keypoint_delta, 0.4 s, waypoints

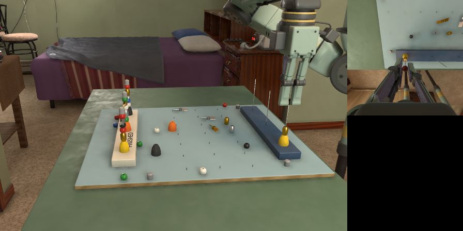R 244 210 649, 0 100 0, -9 0 100, 13. Base. Camera 355, 0 37 93, 100 0 0

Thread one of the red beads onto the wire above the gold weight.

R500506500500500505501500496 B500500500
